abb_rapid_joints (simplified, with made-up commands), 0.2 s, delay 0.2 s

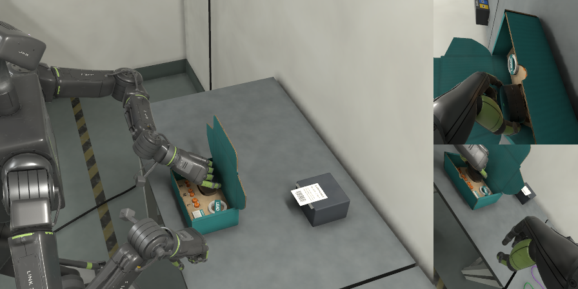R joints -11 58 35 128 78 -88 -5, 348 -368 134, 0 0 -100, 90 44 0, 7, tips 15 31 124, 15 62 125, 6 44 74, -10 40 66, -21 39 59. L joints 70 13 -90 106 17 -79 23, 496 -55 63, 59 35 -73, -51 86 1, 51, tips 15 -2 124, 15 -91 125, 6 -45 63, -10 -42 56, -22 -42 51. Torso joints 368. Base. Camera 194 -1085 1165, 23 71 -67, 95 -31 0
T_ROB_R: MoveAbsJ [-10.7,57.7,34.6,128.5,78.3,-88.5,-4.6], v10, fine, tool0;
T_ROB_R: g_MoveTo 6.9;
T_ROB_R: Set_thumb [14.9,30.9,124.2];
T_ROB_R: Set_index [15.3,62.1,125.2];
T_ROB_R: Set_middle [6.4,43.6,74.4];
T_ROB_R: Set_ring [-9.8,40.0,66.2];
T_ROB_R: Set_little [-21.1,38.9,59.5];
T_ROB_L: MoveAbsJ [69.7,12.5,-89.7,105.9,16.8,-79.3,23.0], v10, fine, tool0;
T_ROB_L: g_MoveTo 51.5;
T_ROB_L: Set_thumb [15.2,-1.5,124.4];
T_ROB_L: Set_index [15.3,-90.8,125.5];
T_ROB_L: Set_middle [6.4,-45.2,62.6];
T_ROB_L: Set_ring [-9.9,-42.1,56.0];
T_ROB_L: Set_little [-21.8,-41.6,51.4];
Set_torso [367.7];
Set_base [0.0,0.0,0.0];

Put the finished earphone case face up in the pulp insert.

T_ROB_R: g_MoveTo 6.6;
T_ROB_R: Set_thumb [14.8,30.5,124.2];
T_ROB_R: Set_index [15.2,62.0,125.2];
T_ROB_R: Set_middle [6.3,43.6,74.5];
T_ROB_R: Set_ring [-10.0,40.1,65.9];
T_ROB_R: Set_little [-20.8,38.9,59.5];
T_ROB_L: MoveAbsJ [68.1,12.4,-91.2,105.4,13.6,-79.2,24.3], v40, fine, tool0;
T_ROB_L: g_MoveTo 36.2;
T_ROB_L: Set_thumb [15.3,-10.1,124.5];
T_ROB_L: Set_index [15.5,-83.1,125.8];
T_ROB_L: Set_middle [6.4,-45.2,62.5];
T_ROB_L: Set_ring [-10.0,-42.4,55.7];
T_ROB_L: Set_little [-21.1,-40.7,52.0];
Set_base [0.1,-0.1,0.0];
